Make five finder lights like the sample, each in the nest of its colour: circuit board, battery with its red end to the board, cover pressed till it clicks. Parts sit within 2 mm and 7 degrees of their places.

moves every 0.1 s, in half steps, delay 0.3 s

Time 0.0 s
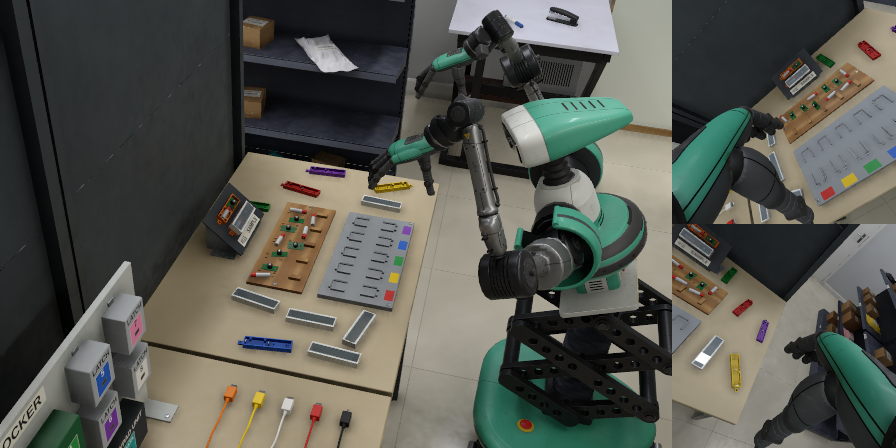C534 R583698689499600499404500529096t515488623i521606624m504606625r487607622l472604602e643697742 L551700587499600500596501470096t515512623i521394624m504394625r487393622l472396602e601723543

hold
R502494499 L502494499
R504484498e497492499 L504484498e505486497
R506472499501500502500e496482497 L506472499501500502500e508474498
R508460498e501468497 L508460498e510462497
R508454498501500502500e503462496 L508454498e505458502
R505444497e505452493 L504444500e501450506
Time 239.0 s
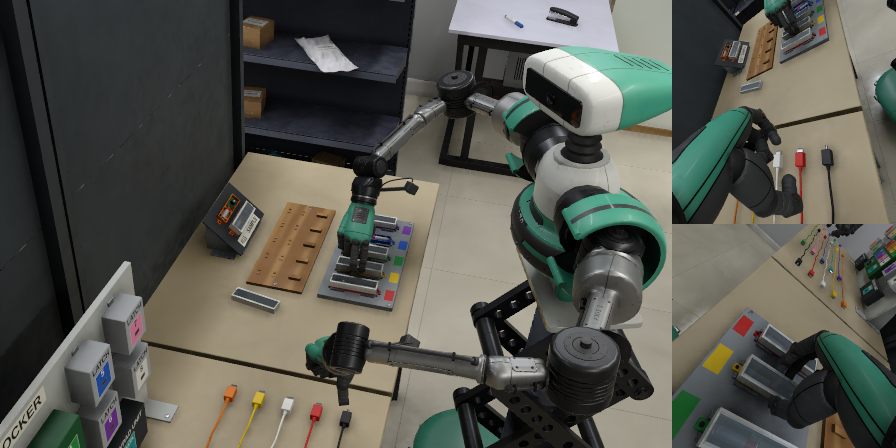C534 R531759595498600495476495403025t515527624i523566625m506567625r490543556l478542551e591692681 L517738482499600500520500402025t516481606i516426608m507456574r490460566l479461559e600683440

R501528502
R501528502
hold
R501518502
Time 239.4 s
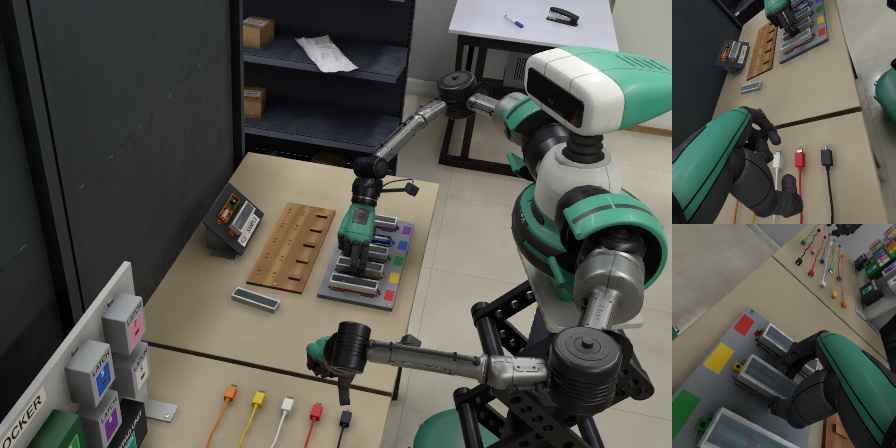C534 R531760595497600495476495403025t514527624i523566625m506566624r490543556l478542551e591693681 L518738482499600500520500402025t516481606i516426608m507456574r490460566l479461559e600683440

R501510502
R501502502
R501496502t503524493i499488497m500490497
R501494502t501508498i500496499m500496499
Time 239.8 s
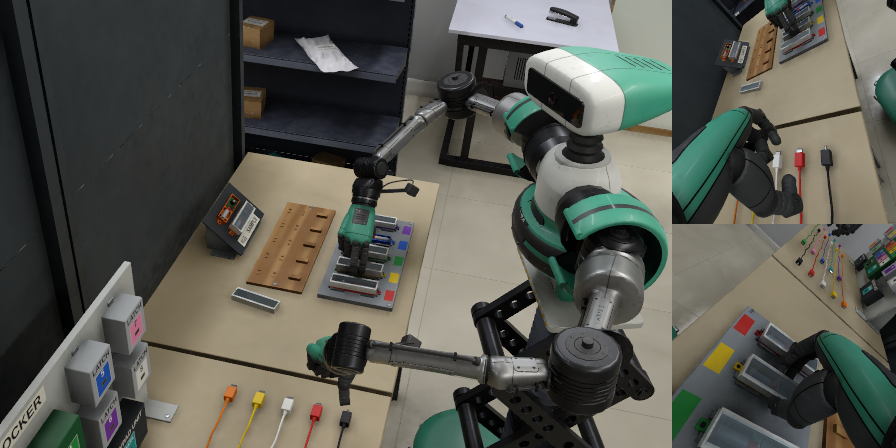C534 R531760595497600495476495403025t514526624i523566625m506566624r490543556l478542551e590693681 L518738482499600500520500402025t516481606i516426608m507456574r490460566l479461559e600683440

Rt500499500i500500499m500500499
Rt500499500i500501500m500501500
Rt500499500i500502500m500502500
Rt500499500i500502500m500502500
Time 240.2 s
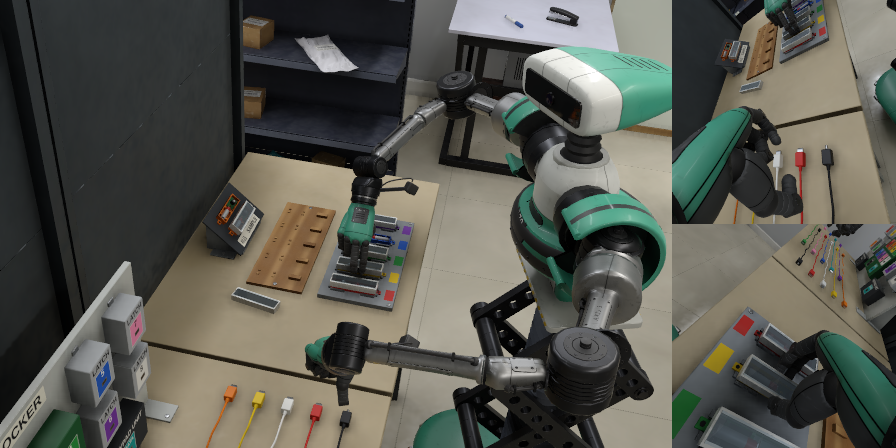C534 R531759595498600496476495403027t515525624i523567625m506567625r490543556l478542551e591693681 L517739482499600500520500402025t516481606i516426608m507456574r490460566l479461559e600683440

Rt500495500i500505500m500505500r500499501l500499501
Rt500496500m500505500r500499502l500500503
Rm500503501r500498506l500499504
Rr500499504l501497504
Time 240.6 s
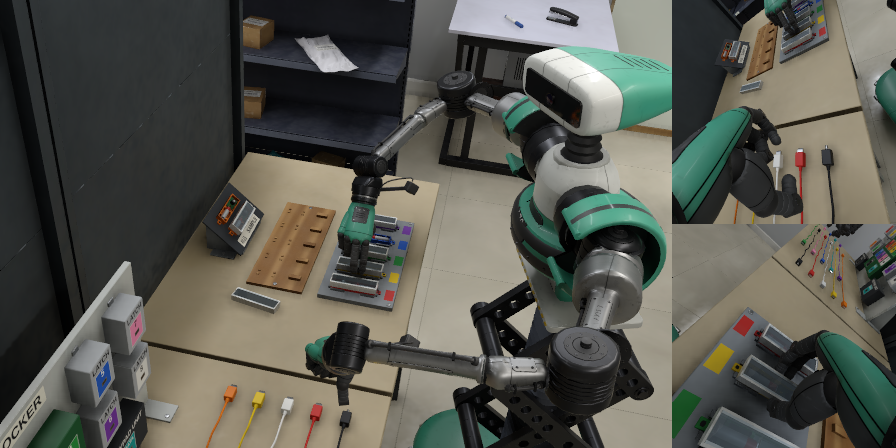C534 R531759595498600496476495403031t515523625i523569625m506569624r490543556l478542551e591693681 L517738482499600500520500402025t516481606i516426608m507456574r490460566l479461559e600683440

Rr500497504l501498505
Rt500501500r500498503l500500503
Rr500499503l500501503
Rl500500502
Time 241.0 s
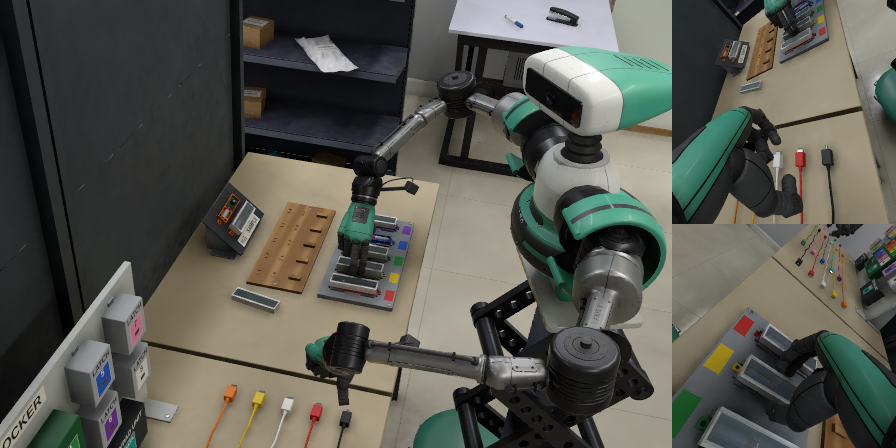C534 R531759595498600496476495403039t515520625i523573625m506573625r490541561l478539556e591692681 L517738482499600500520500402025t516481606i516426608m507456574r490460566l479461559e600683440

hold
R500498500r500501501
R499488498r500501501
R496478497r500501501
R483470493r500500501
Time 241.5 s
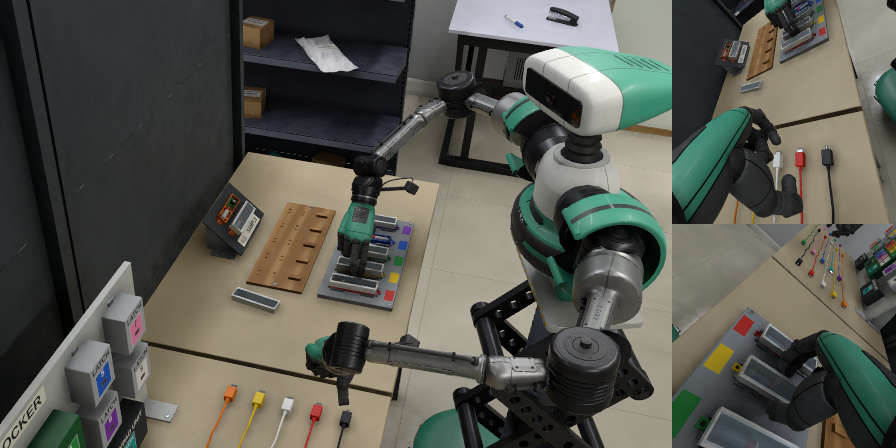C534 R531759595498600496476495403038t515521625i523573625m506573625r490539564l478539559e591692681 L517738482499600500520500402025t516481606i516426608m507456574r490460566l479461559e600683440

R465466484500502500500t500497500i500502500m500503500e472488485
R439472472500506500500i500503500e452490470
R421482463500508500500m500503500
R406492455500508500500
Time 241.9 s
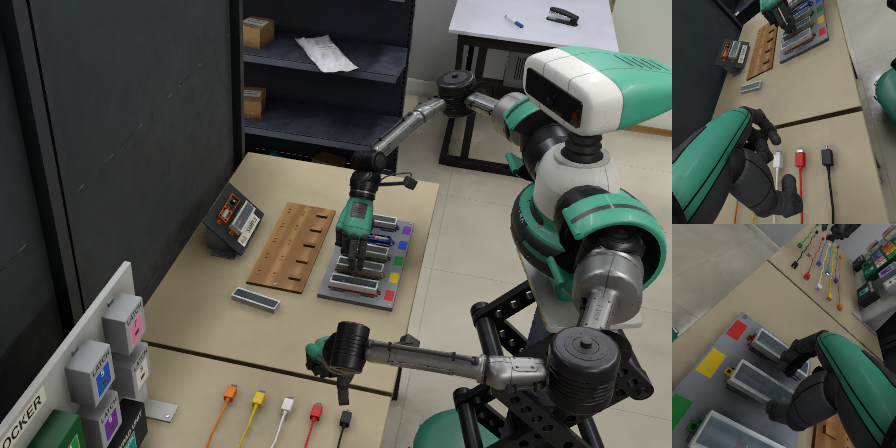C534 R529754594498600495476495403038t515521625i523573625m506573625r490540565l478539560e590692681 L517738482499600500520500402025t516481606i516426608m507456574r490460566l479461559e600683440

R398496452500510500500
R396500449500510500500
R396500449501510502500e435506418
R395500450501510502500e437502409
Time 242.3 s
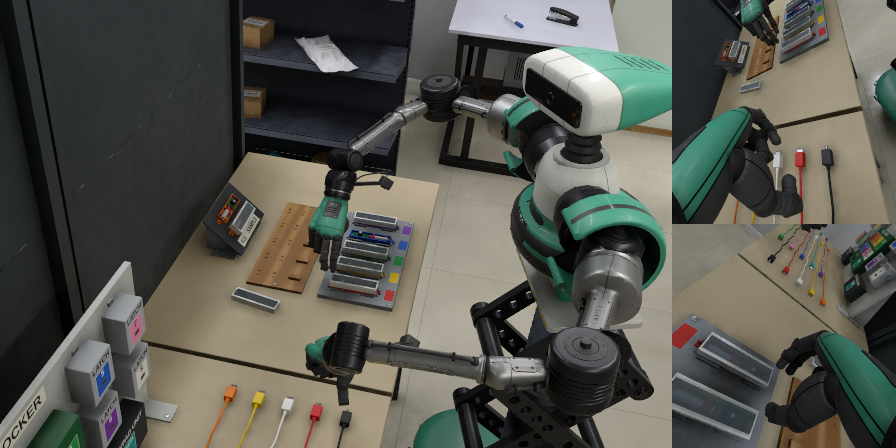C534 R513751586498600495471495404043t515518625i523576625m506576625r490540566l478539560e578691672 L517738482499600500520500402025t516481606i516426608m507456574r490460566l479461559e600683440

R396502451501510502500
R404508454501508502500
R418514460501508502500
R437522471
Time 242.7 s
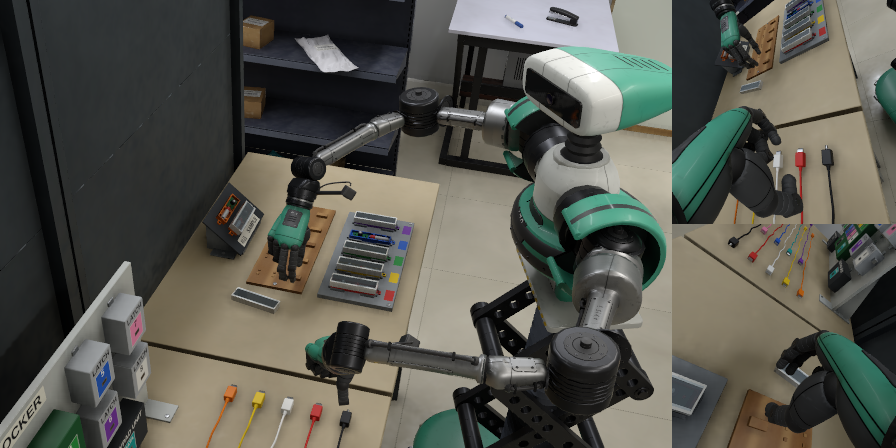C534 R491751576499600496465496407044t515518625i523576625m506576625r490540566l478539560e565693656 L517738482499600500520500402025t516481606i516426608m507456574r490460566l479461559e600683440

R456530479501504502500
R477530489
R492524497
R498514501
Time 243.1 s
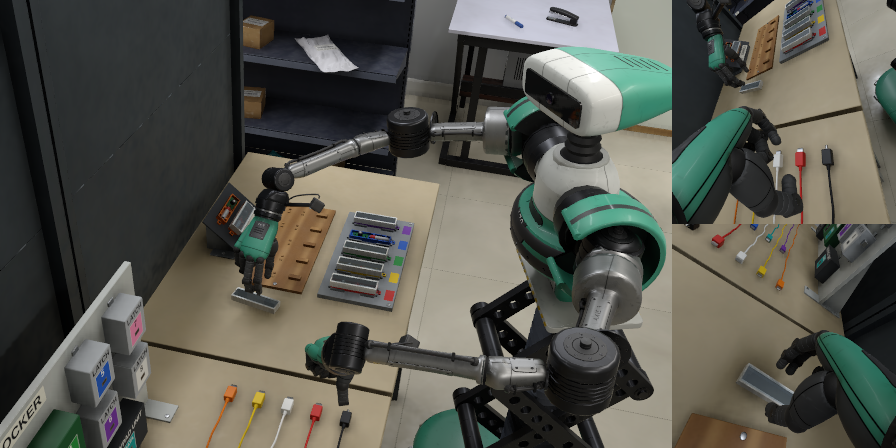C534 R476754569499600496461496408044t515518625i523576625m506576625r490540566l478539560e557696635 L517739482499600500520500402025t516481606i516426608m507456574r490460566l479461559e600683440

hold
R500500500
hold
R500500500
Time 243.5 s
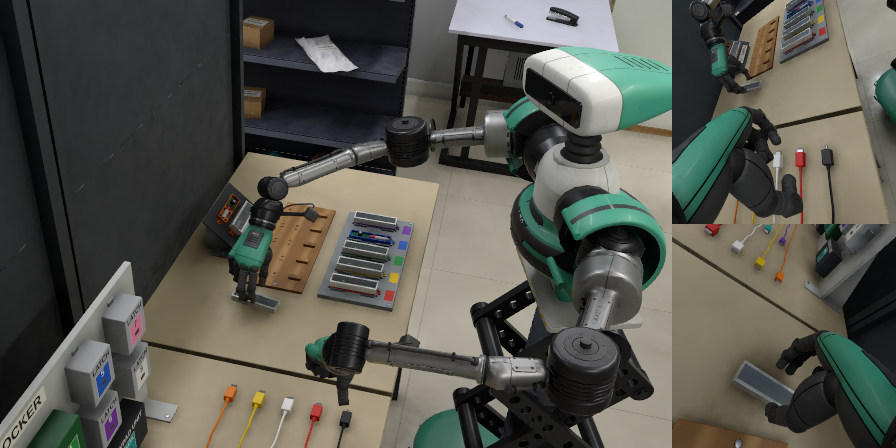C534 R474758568499600496460496408044t515518625i523576625m506576625r490540566l478539560e556698629 L517738482499600500520500402025t516481606i516426608m507456574r490460566l479461559e600683440

R501506502501502502500
R499514503
R499520503
R500522500498500501500t500504500i500497500m500497500
R499520498t500510500i500492500m500491500
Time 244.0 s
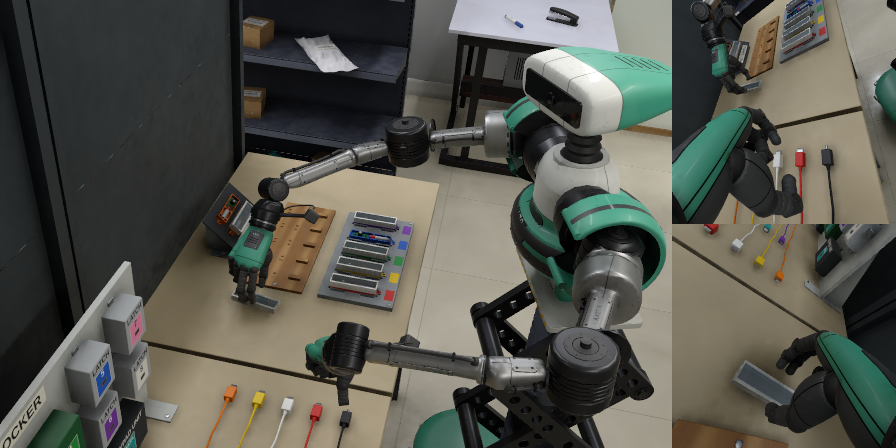C534 R474759568498600496459496409044t515518625i523576625m506576625r490540566l478539560e556699629 L517739482499600500520500402025t516481606i516426608m507456574r490460566l479461559e600683440

R500516500t500513500i500488500m500488500
R502508499t500512500i500488500m500488500
Rt500503500i500493500m500496500
Rt501505498i500499499m500498498
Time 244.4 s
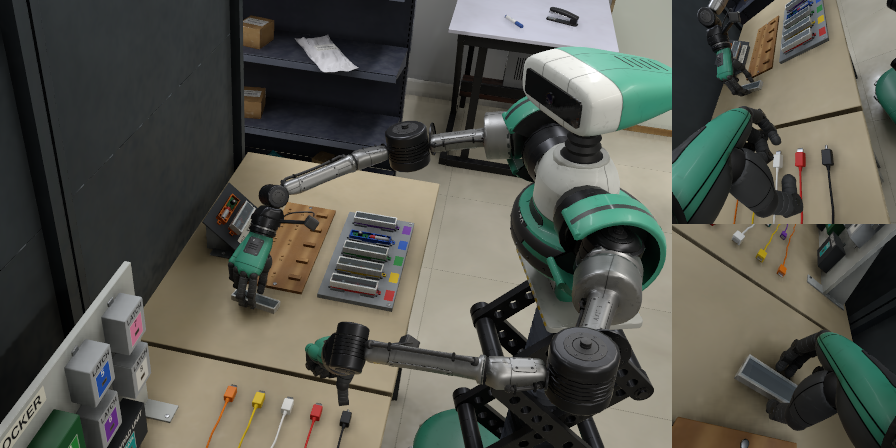C534 R474764568498600496459495409029t515526625i523569626m506569626r490540566l478539560e556701628 L517739482499600500520500402025t516481606i516426608m507456574r490460566l479461559e600683440

Rt502511496i499498498m500497497r500501498l501500498
Rt502514496i499497498m500496497r500500497
Ri499495499l501501497
Ri499494499m499494499r500500497
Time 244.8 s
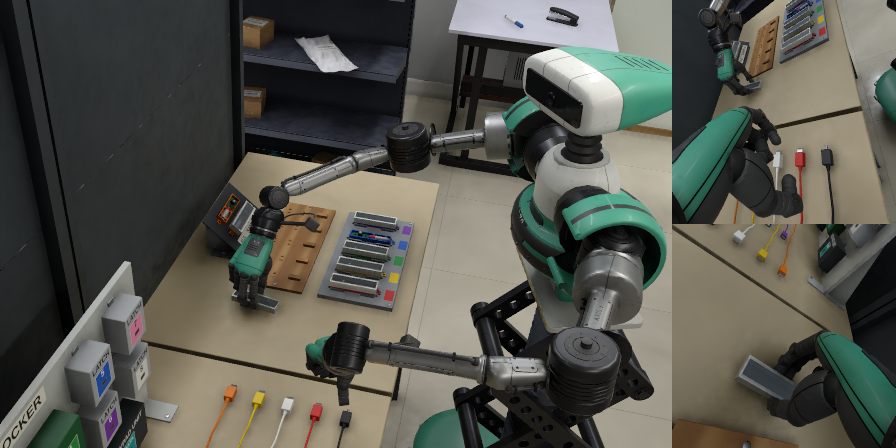C534 R474764568497600496459495409027t514526625i524568626m507568625r490540565l478539559e556702628 L517738482499600500520500402025t516481606i516426608m507456574r490460566l479461559e600683440

Rr500500497l500500498
Rl500500498
Rm500494498r499500497l500500498
hold
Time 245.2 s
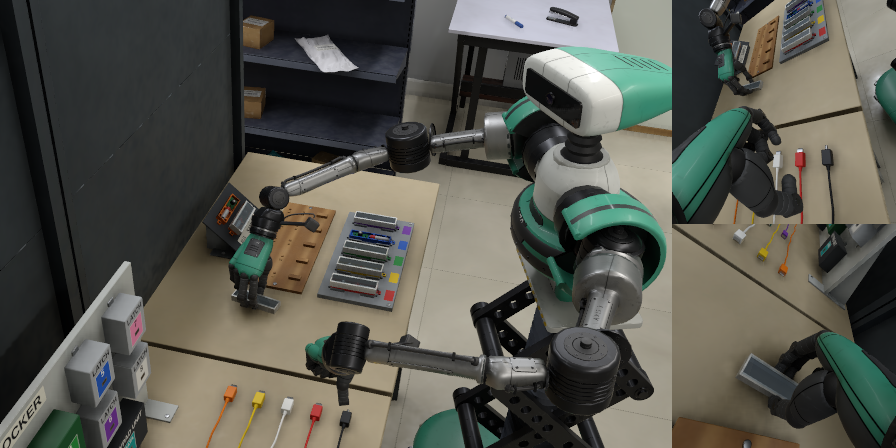C534 R474764568497600496459495409027t515527624i523568626m506568625r491540562l479540556e556702628 L517738482499600500520500402025t516481606i516426608m507456574r490460566l479461559e600683440

R498494501r500501497l500501498
R499484503
R503468505e499478521
R512458512r499501499l500501498
R529456526500498500500
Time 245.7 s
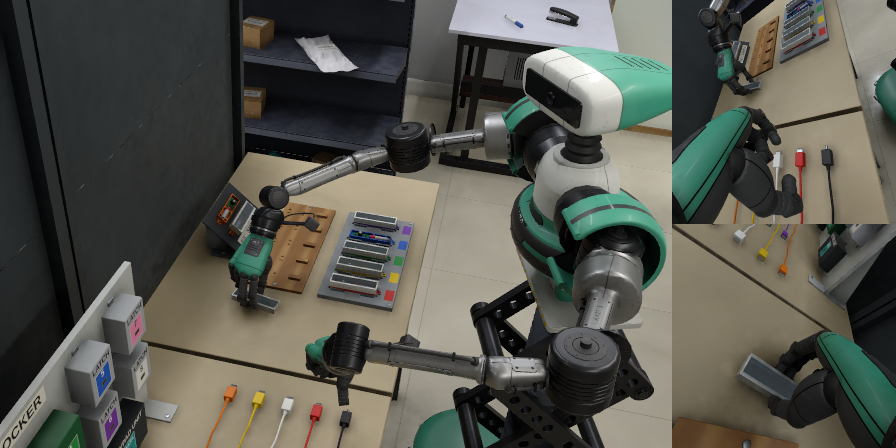C534 R474764568497600496459495409027t515527624i523568626m506568625r490540558l478541553e556701628 L517739482499600500520500402025t516481606i516426608m507456574r490460566l479461559e600683440

R548462543500496500500
R562474558500494500500r500501499
R574486568
R578494573499494498500e551486599
